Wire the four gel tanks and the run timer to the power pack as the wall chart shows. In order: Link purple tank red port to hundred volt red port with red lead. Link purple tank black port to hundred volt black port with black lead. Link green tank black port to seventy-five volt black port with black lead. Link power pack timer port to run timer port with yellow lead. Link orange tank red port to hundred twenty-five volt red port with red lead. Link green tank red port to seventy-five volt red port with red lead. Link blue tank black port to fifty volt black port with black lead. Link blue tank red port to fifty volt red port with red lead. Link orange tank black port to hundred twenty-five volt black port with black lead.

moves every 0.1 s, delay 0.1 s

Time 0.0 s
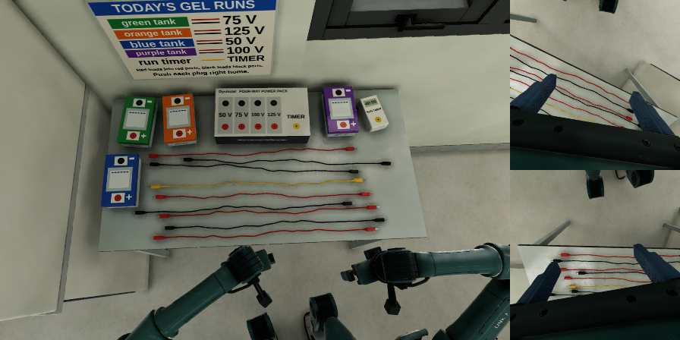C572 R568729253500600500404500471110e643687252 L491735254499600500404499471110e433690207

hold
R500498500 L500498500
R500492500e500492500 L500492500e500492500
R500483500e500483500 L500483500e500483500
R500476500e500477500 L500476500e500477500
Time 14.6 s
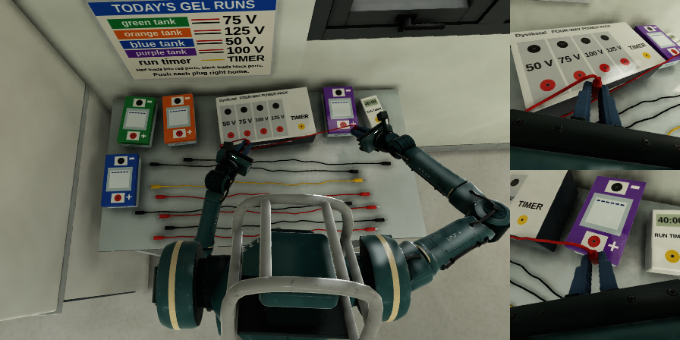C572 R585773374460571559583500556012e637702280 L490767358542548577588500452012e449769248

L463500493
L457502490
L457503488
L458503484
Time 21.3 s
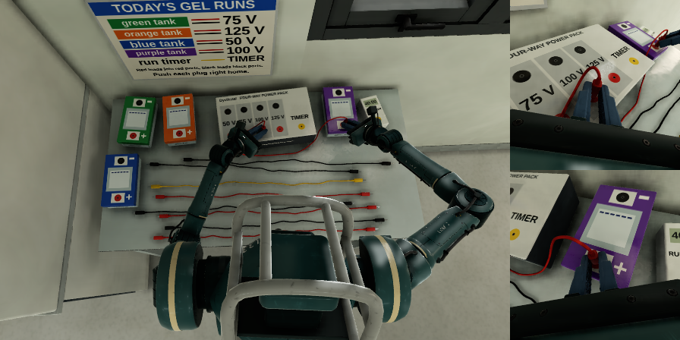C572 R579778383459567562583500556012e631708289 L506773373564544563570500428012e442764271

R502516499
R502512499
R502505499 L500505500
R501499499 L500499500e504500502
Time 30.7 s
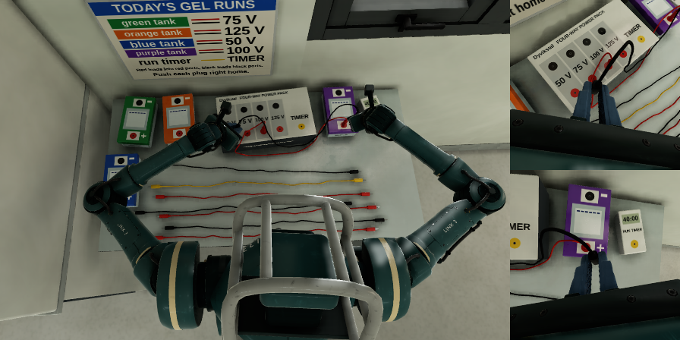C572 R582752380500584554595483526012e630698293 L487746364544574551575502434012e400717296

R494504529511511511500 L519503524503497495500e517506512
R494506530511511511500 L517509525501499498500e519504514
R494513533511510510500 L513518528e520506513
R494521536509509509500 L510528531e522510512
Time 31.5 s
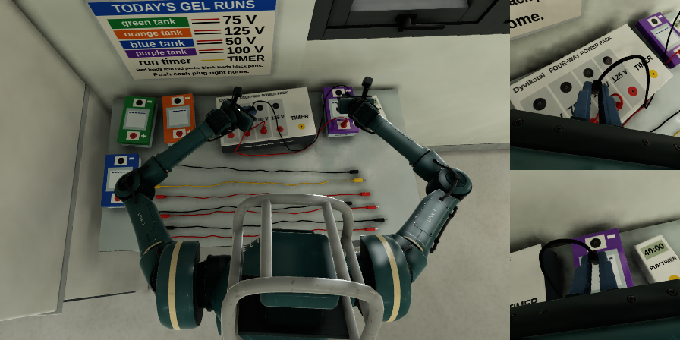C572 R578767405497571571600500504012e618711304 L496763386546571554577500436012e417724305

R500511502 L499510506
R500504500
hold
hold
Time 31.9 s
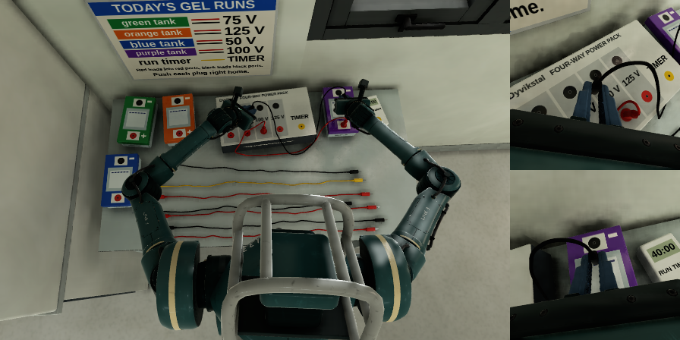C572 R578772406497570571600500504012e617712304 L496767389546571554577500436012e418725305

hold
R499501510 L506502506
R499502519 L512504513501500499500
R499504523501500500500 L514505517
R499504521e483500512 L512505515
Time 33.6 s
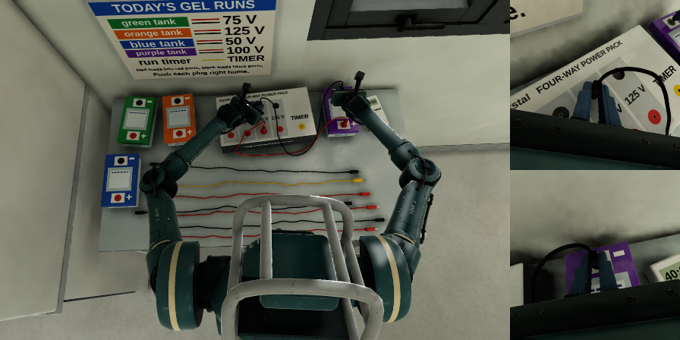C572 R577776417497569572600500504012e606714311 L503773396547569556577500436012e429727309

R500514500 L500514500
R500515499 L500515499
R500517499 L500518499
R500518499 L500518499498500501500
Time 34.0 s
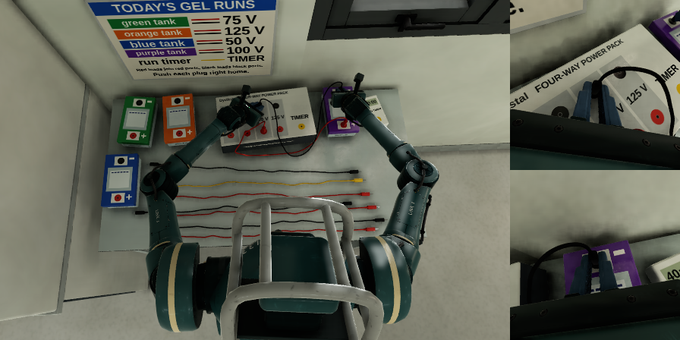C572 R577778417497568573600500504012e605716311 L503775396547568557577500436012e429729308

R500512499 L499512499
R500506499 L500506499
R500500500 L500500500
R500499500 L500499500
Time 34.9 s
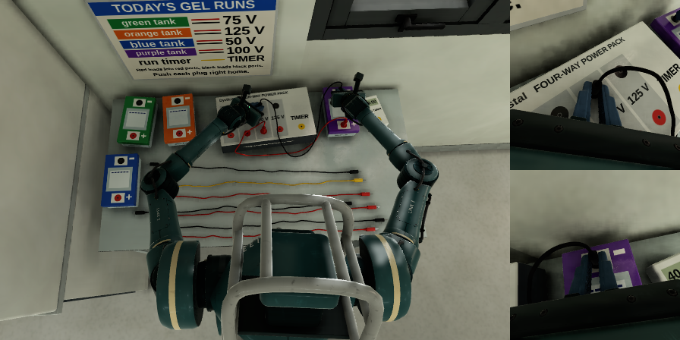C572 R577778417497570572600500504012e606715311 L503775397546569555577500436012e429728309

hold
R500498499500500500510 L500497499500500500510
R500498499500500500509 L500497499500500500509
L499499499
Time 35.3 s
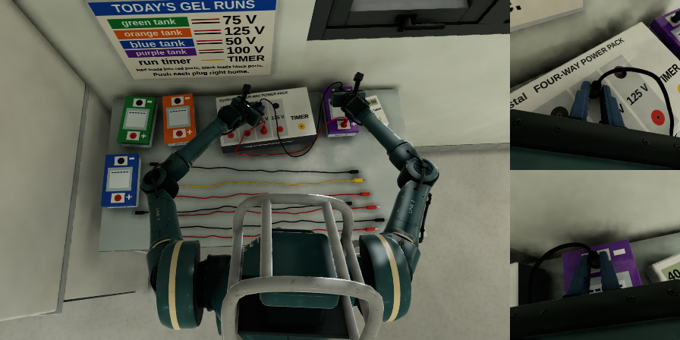C572 R577777417497570572600500504021e606715311 L503774396546569555577500436021e429728309

hold
R500499499 L499500499
R500492494499499499500 L495492494499500501500
R501483489498498497500 L490482487499501503500
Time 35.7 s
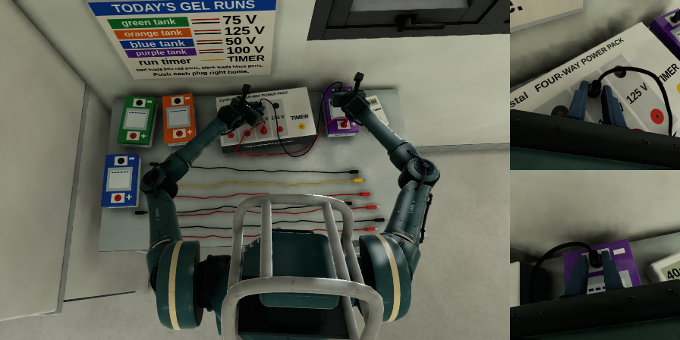C572 R577776416497570571600500505021e607714310 L502773395546570555577500436021e428728308

R501474483495495494500 L484473481497504507500
R501470478491491491500 L480469477495506511500
R501469477488489489500 L477468476494507514500
R501471477487489488500e509472499 L476472475493507515500
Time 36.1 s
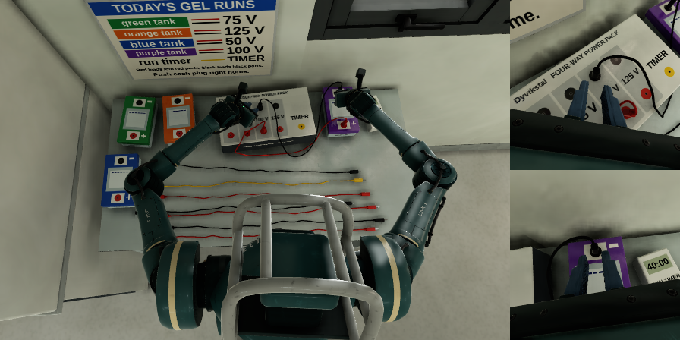C572 R578764407498578563598489516021e614706308 L494761386539579548572507431021e418720308

R501472477488489488500 L474475476492507515500
R501473476488488488500 L471478477492508515500e485473500
R502474475487488488500 L468480478493508515500
R502475475487489488500 L465484478493508515500
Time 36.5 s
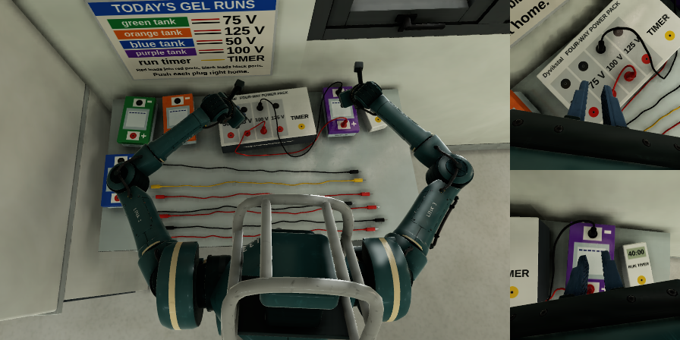C572 R578753397504587549591477534021e617696307 L482752377525590537562515423021e411709308

R502477473487489488500 L463488479493507515500
R503478470487489488500 L461491480492507515500
R504481468487489488500 L460493480492507515500
R504485466488488488500 L459496481493507515500
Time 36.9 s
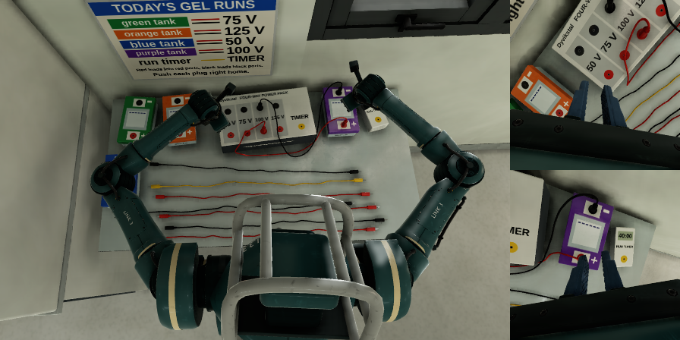C572 R579744385513593534579470553021e618689306 L466748369508596526550519415021e405703305

R504490464488488488500 L458498483493508515500
R504495462487489488500 L457499484493508515500
R504500462487489488500 L458501484493507515500
R504504462487489488500 L458502484493506515500
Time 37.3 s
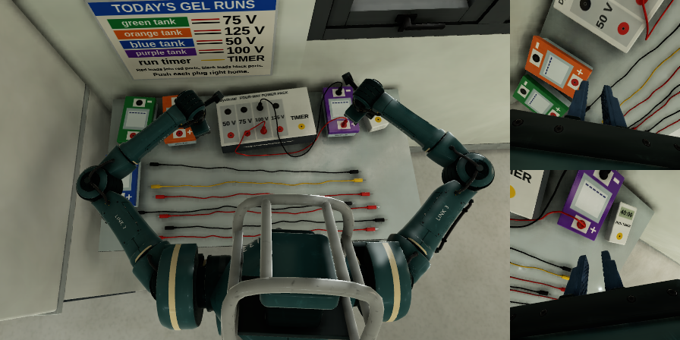C572 R581741370524595521563468570021e621686304 L448747362489598517536520409021e400699300

R504508463487489488500 L457504485493507515500
R504512464487489488500 L457505485493507515500
R504516466488489488500e497498502 L458507485493507515500
R504519469488489488500e496501504 L459509486494507515500e490497489
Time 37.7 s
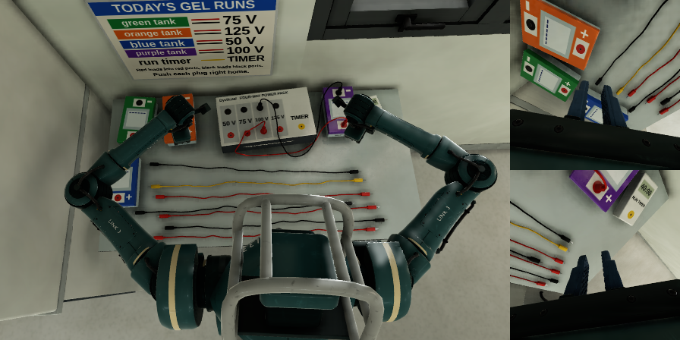C572 R583746355538592510545472585021e621686303 L430749355469595510522517404021e395698295

R504523474488489488500 L460513487494507514500
R503527478487489488500 L461516488493507514500
R503531483488489488500 L465523489493506515500
R503532487488489488500 L470527491494506515500
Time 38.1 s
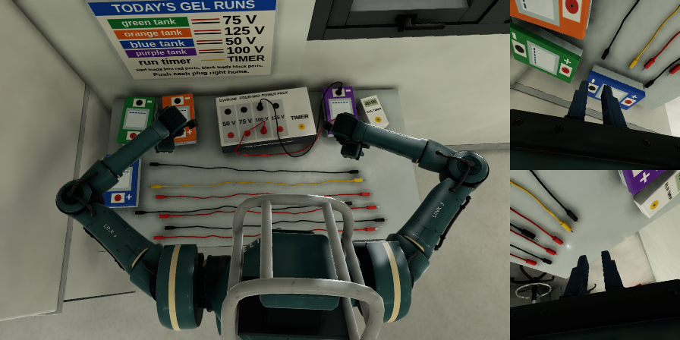C572 R584757345553585502526481595021e617689307 L414756350451587505509511401021e391698291

R503533491488489489500 L478532494494507515500
R503534494488489489500 L484536496494507515500
R503537497489489489500 L490542498494507514500
R502538498491491491500 L494544499495505512500
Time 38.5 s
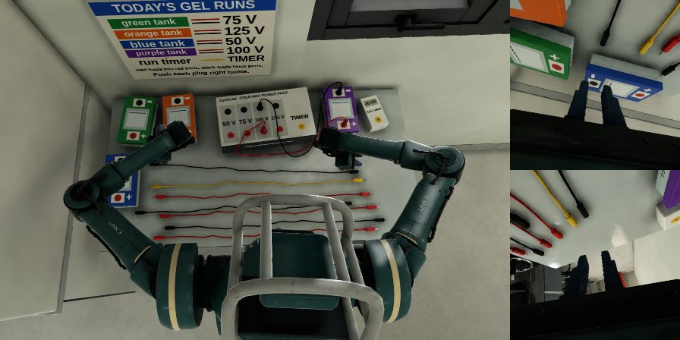C572 R586771342567574498509495599021e609697313 L406771348434575504498504400021e394704294

R501531499494494495500 L497537499497503507500
R500521500 L499525500499502503500
R500510500500499499500 L500512499
L501504500
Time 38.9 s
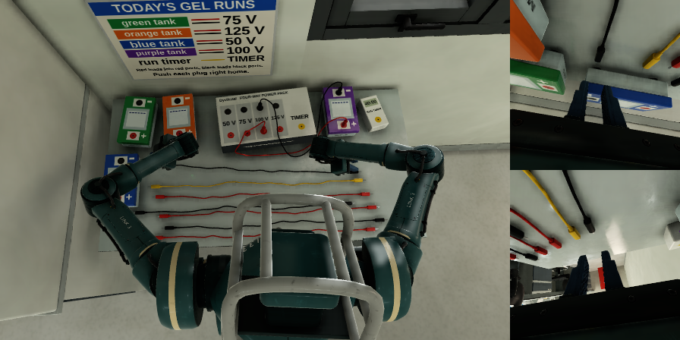C572 R586781342571571497503500600021e604702315 L405783348429570504494500400021e399710297

R500500500500500500500
hold
R500500500
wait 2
R500501500
hold
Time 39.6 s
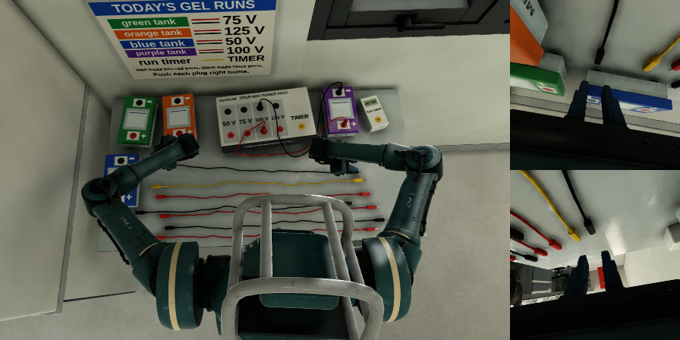C572 R586781342571571497503500600021e604703315 L406783348429571504494500400021e398710297

hold
hold
R506509499500497500500 L494509500
R511520499500495500500 L489520501
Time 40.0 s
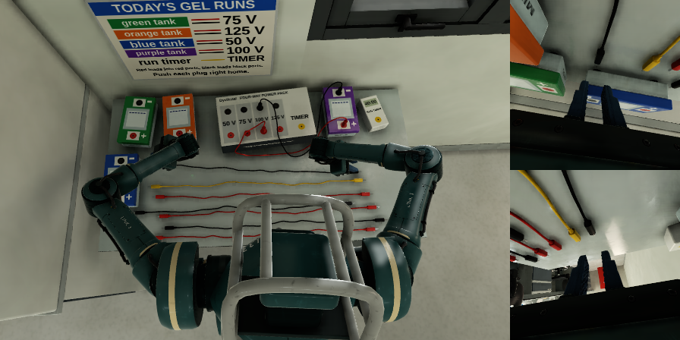C572 R588784342571570499501500600021e605703315 L404785348429571504494500400021e398710297

R510529498500495500500 L490529501499499500500
R505531499500496500500 L495531501
R502526500 L498526500
R500517500 L499517500
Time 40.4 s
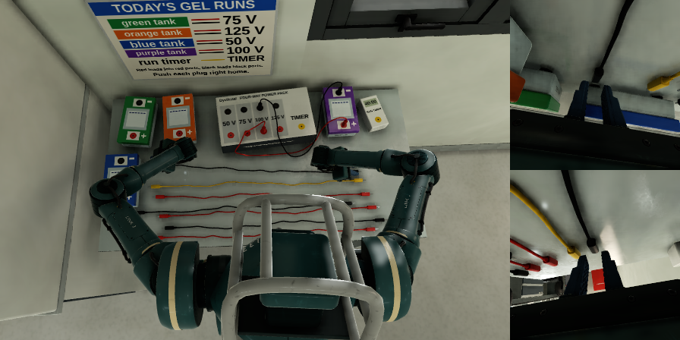C572 R590794342571570502496500600021e604709314 L402796348429571503495499400021e401716297

R500508500 L501508500
R500502500
hold
hold
R499501500 L499501500
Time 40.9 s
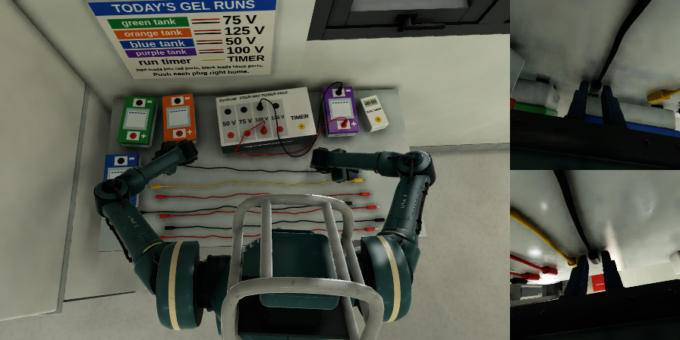C572 R590796342571570502496500600021e603710314 L402798348430571503495500400021e402717298

R498502500500500500479 L500502500500500500479
L500502500
hold
hold
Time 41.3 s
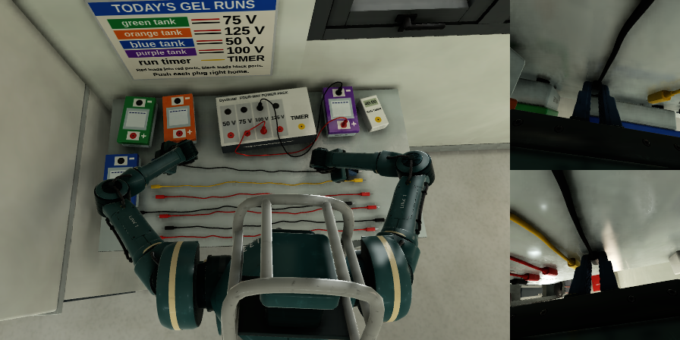C572 R589796342571570503496500600012e602710314 L402798349429571504495500400012e402717298

R500499499500500501500 L500501499
R498490499 L502497499501499499500
R495477500502502503500 L505492499502498498500
R490465501505505507500 L508485501506494496500
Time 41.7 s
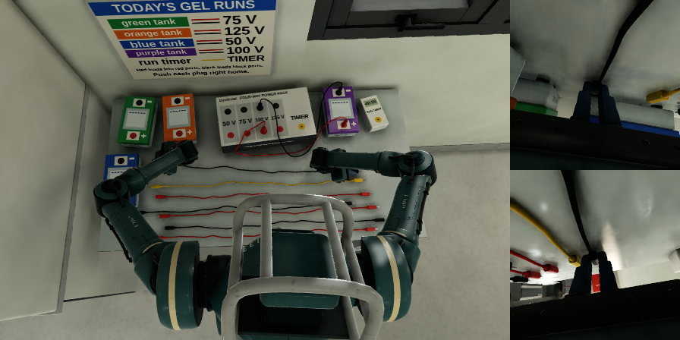C572 R588792342569572503497499600012e604708314 L403797348430572504496501400012e402716297

R488458502507508511500 L509481502509491493500
R485459503508510513500e519475492 L508480504511489491500
R482463504509510513500e516478492 L506482505512488491500
R478467506509510513500e509484495 L503484507512487491500
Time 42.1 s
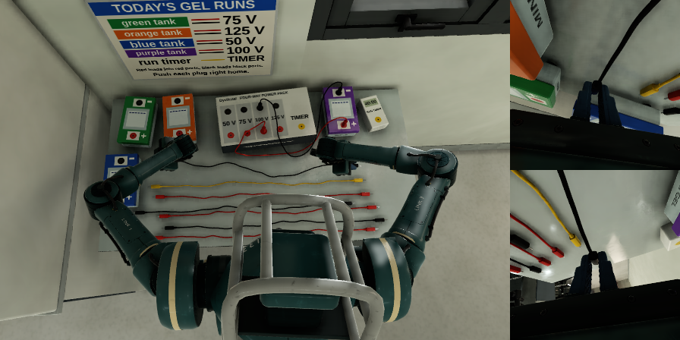C572 R582775343556583504511488599012e612698311 L406789350438579505512516402012e397712295

R475470509509510513500e507487496 L501484510512487491500
R472474510509510513500e502491499 L499485512512488490500
R470476511509510513500e501492500 L499486513512488490500
R469478511509510514500e498492502 L497487513512488490500
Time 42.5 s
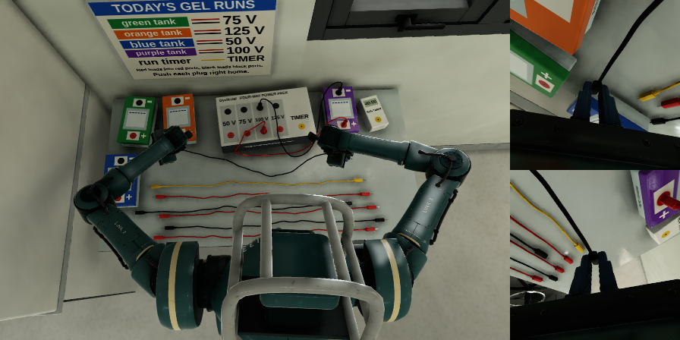C572 R569763347538592510530478593012e614693310 L406782355450586509536530412012e394710292

R468480512509509514500e497494503 L496487514512487491500
R467481513509509513500 L495488515513487491500
R466483513509510513500 L495489515513488491500
R465484513509510514500 L494490514512488491500
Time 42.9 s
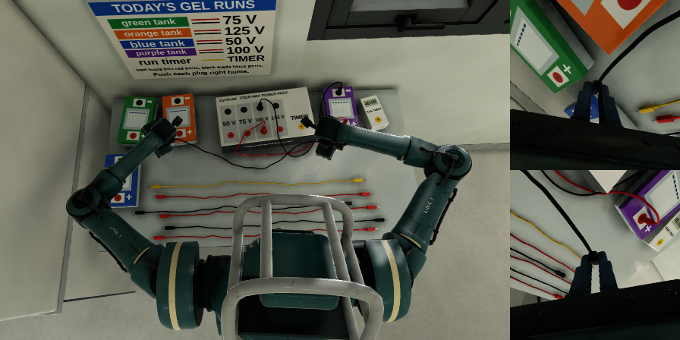C572 R557756352524596517545474585012e611691312 L405777360459590516553538424012e391708289

R465485513509509514500 L494490514512488491500
R465486514509509514500 L494490515512488490500
R465487514509510513500 L494490516512488490500
R465487514509510513500 L494490516512487491500
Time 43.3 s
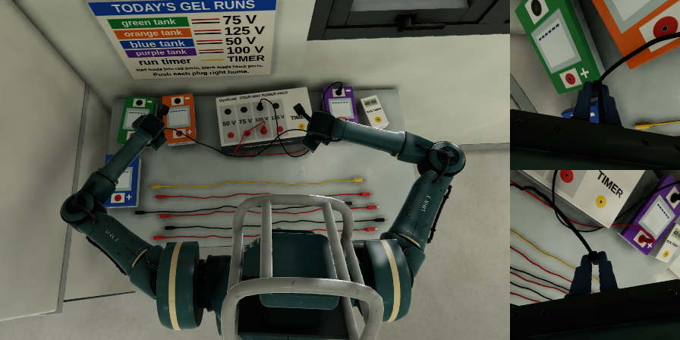C572 R540749358506596528564474573012e608692314 L402773368469591526573541445012e389707286

R465488515509509514500 L494490515513487491500
R464489515509509514500 L494491515513488491500
R464489515509510514500 L494492515512488491500
R464490515510510513500 L493492516512488490500
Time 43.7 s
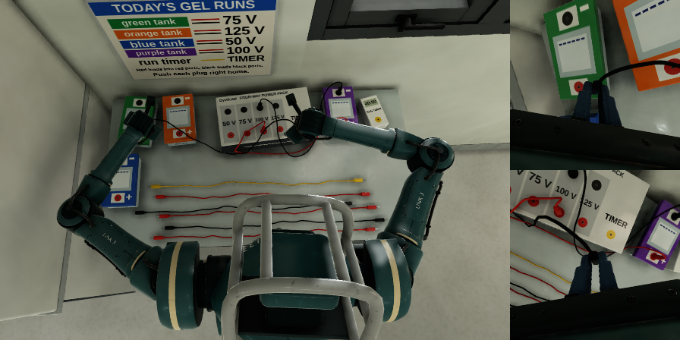C572 R527745363494592539576479561012e602693317 L400769373475590536585538464012e388707284

R464492515510509513500 L493491516512488490500
R464494515509509514500e483505507 L493492516512487491500
R464495516509509514500 L493493516513487491500
R464498517510510514500 L493494516513488491500
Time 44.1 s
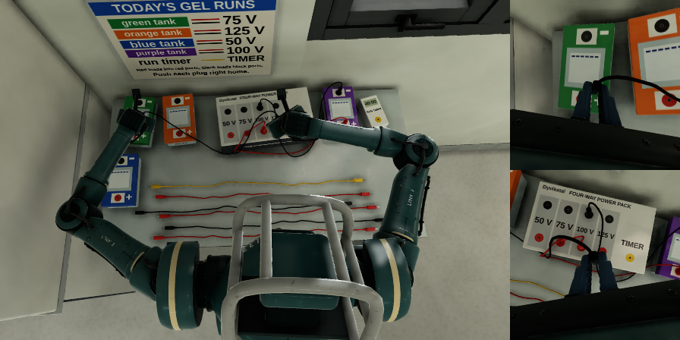C572 R512742370483583552587488548012e594696321 L397766380479586547594530487012e387708283

R464502517509510513500 L492494516512488491500
R465507517508508512500 L493495517512487491500
R469514518507506510500 L493497517513487491500
R475523517505504506500 L493501517513488491500
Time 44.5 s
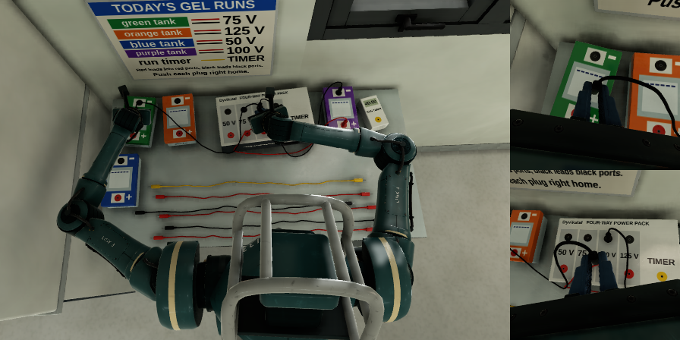C572 R496746378476572565594499535012e583703323 L394764388481578560598515511012e388710283

R481530516503502503500 L493506516512488491500
R486539515501501501500 L495513514511489491500
R491544514e482519498 L497518510509491493500
R495537510 L498516507506494496500e504507503
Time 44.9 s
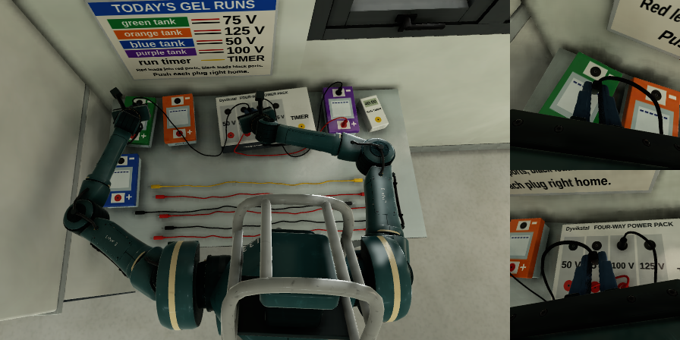C572 R490762385476571566594500534012e574711323 L392770393481571567596501527012e390714283

R498525507 L498511504
R500513503
L500502500500500500500
hold
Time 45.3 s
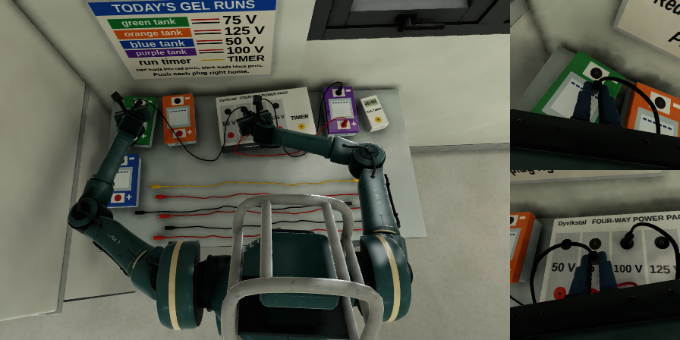C572 R490766386476571566594500534012e572714322 L392772394480570568596500528012e391715284

hold
R498501509 L498501509
R494502518501500500500 L495503519
R492504521 L494505524501500500500
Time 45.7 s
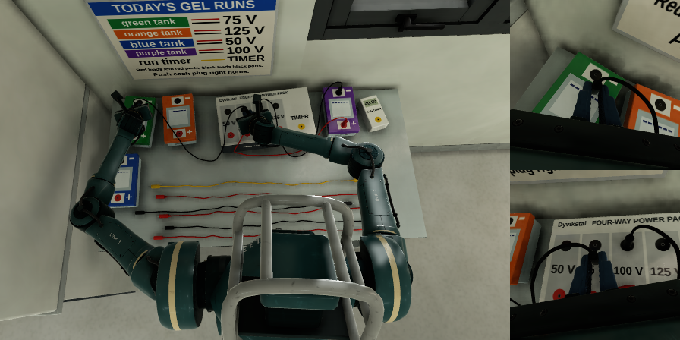C572 R489767389476571566594500534012e569714322 L391772398480570568596500528012e393716288

R493504519501500500500 L495507521
R496503514 L496506515
R497503509 L498506510
R498505504 L499506505
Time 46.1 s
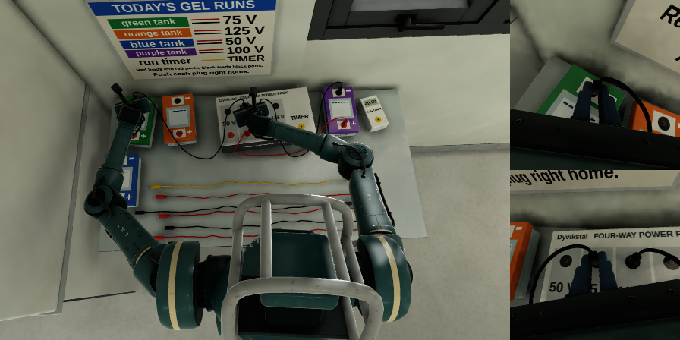C572 R486768395476570567594500534012e564715322 L389775405480570569596500528012e399718294

R499506501 L500506501
R501506500501500500500 L500506499
R501505500 L500506500
L500504500
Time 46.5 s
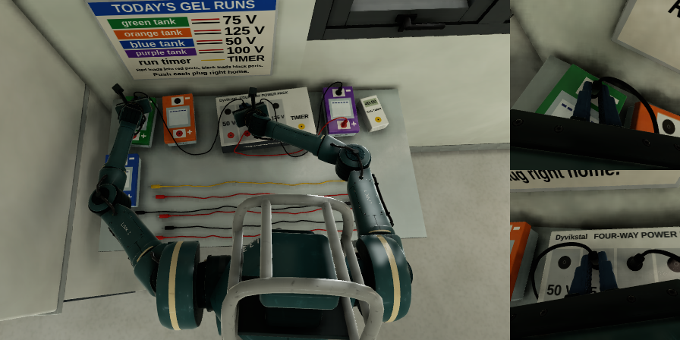C572 R486770396476569568594500534012e563716321 L389777405480569569596500528012e400719295

R500503500
hold
hold
R500505500 L500506500
R501508500 L501511500
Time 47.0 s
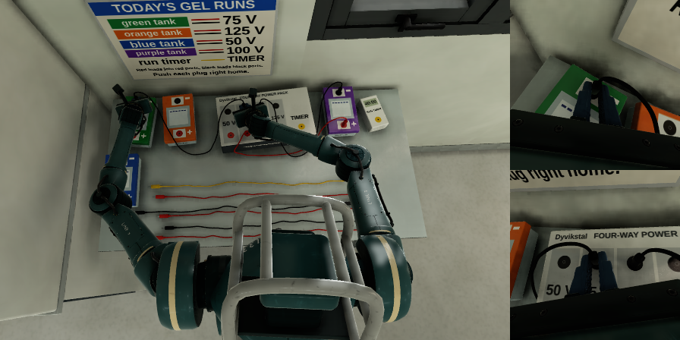C572 R486771396476569568594500534012e563716321 L389778405480569569596500528012e401719295

R501512500 L501513500
R501514500 L501515500
R500515499 L501516499
R500518499 L501519499
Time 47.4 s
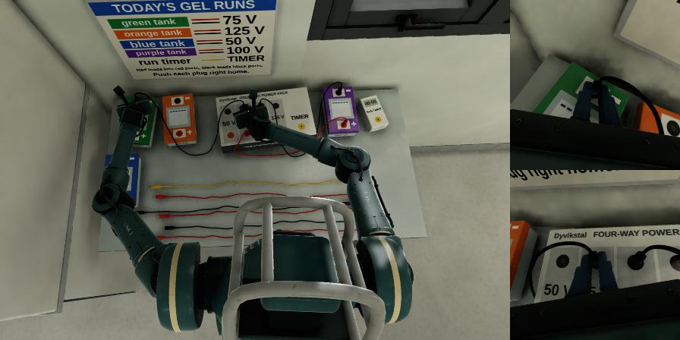C572 R486772396475568569594500534012e563718321 L389779405480568570596500528012e402720296

hold
L501514499
R500507500 L501508499
R500500500 L501501500
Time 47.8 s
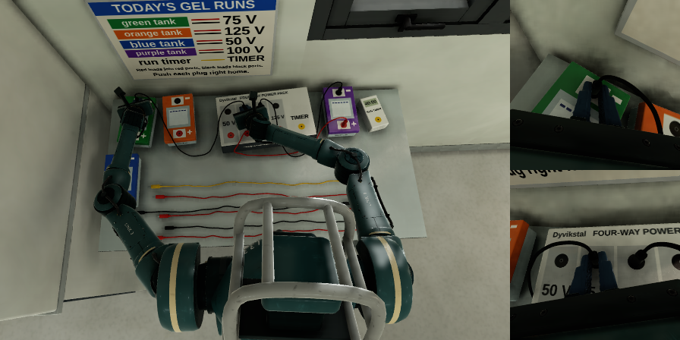C572 R486773396475568569594500534012e563718321 L389780406480568571596500528012e402721296

R500499500 L501500500
hold
hold
R500499500500500500510 L501504499
